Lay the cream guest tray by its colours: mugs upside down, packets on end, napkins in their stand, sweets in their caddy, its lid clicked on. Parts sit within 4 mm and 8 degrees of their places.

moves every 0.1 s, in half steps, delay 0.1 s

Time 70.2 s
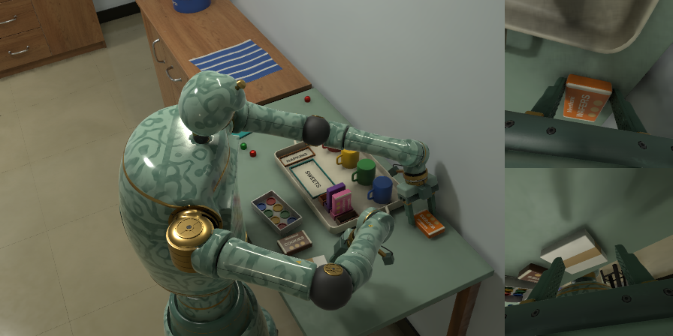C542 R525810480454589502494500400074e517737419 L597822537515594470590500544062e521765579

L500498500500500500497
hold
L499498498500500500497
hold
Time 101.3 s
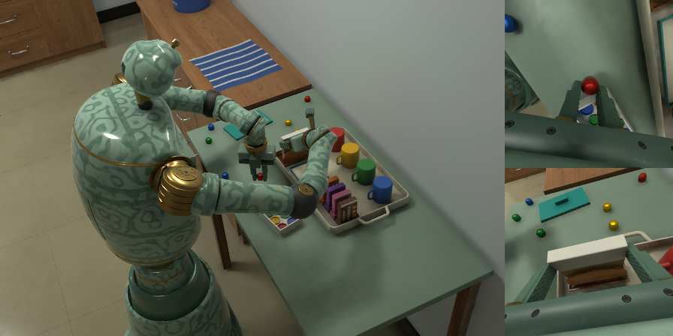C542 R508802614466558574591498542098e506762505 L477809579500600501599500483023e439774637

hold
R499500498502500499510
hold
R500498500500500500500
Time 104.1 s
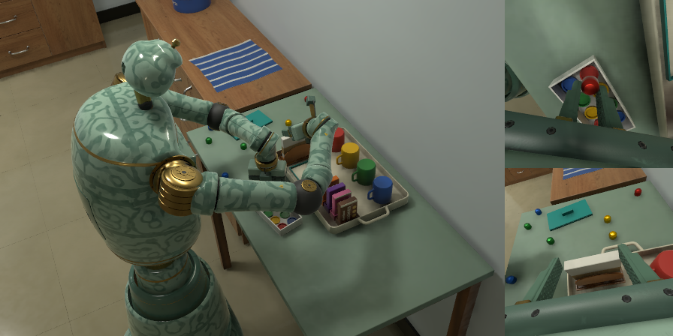C542 R509788612466558575591498542081e508755501 L484812563500600501599500483023e445775620

hold
R498500501500500500497
hold
R499498498500500500497
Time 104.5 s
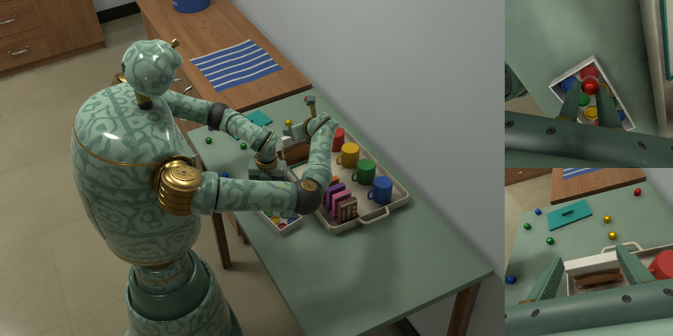C542 R509788613466558575591498542075e508755502 L484812563500600501599500483023e445775620

R499498498 L497510500500498500500
R499498498500500500497 L496522498500496500500
L494526500
R500500500500500500497 L497524500
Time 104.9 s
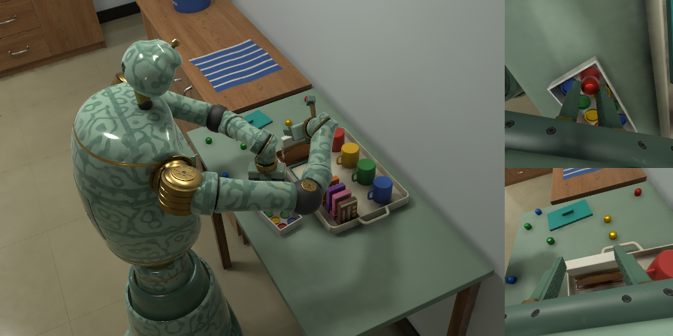C542 R509788612466558575591498542070e508755501 L484816563500600501599500485023e444777620

L500522503
R497498500500500500497 L500520503
R497498500 L501514502
R500498500500500500497 L500508500
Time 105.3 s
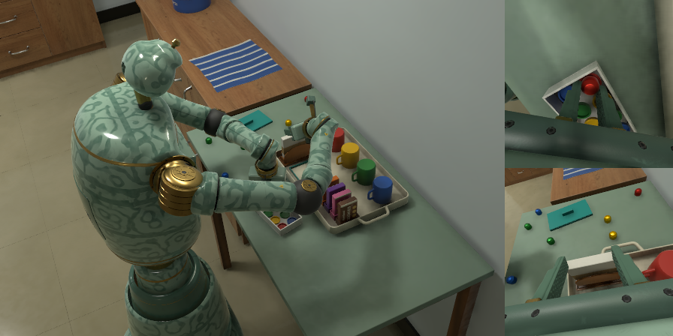C542 R508788612466557575591498542064e508755501 L484820564499600501599501485023e442780619

R500500500
R499500498500500500497 L500500500500498500504
hold
R500498500500500500497 L499500498500500500500
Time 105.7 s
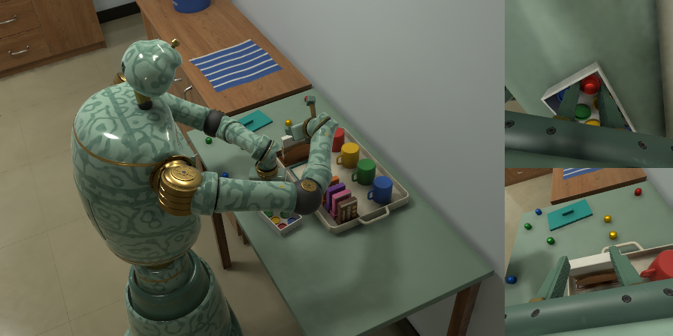C542 R509788612466557575591499542058e508755501 L484821564500600501599501485027e441781619

hold
R498498501502500499497
hold
R499500498500500500497
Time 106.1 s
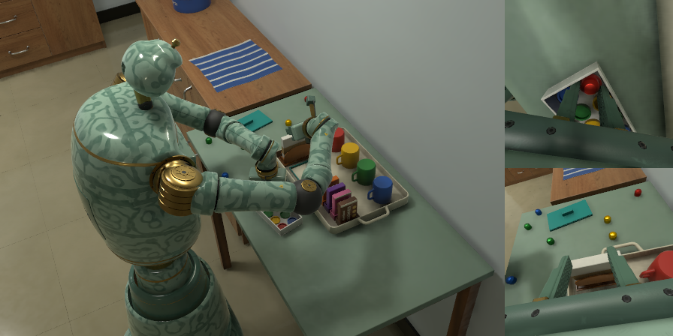C542 R508788613466557575591498542052e508755501 L484821563500600501599500485027e441781619

hold
R500498500500500500497
R500498500
R500498500500500500494
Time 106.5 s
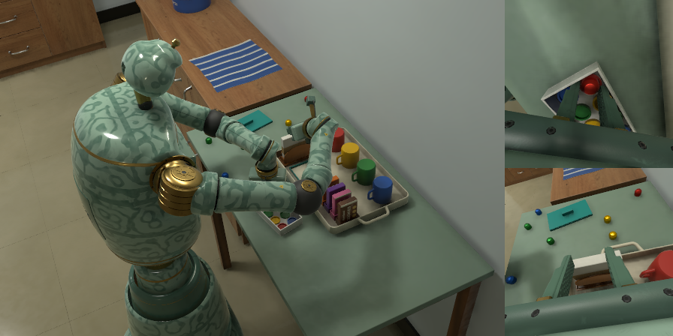C542 R509788612466557575591498542046e508755501 L484821563500600501599501485027e441781619

L497498497
L498492494e502500493
L499474493e510488496
L499460498e518476508
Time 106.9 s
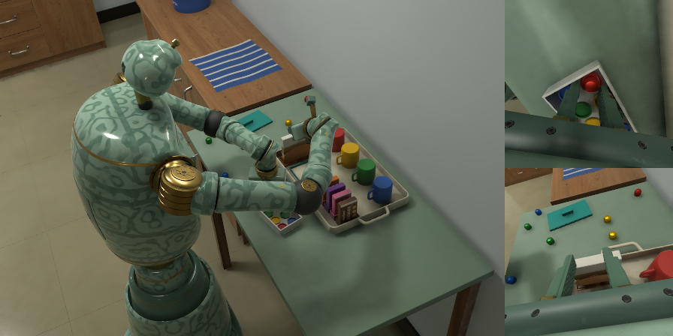C542 R509788612466557575591498542040e508755501 L484820563499600501599501485027e442781619

L493458514e515472524
L489462536
L485458568
R497500500 L484456597500498500513
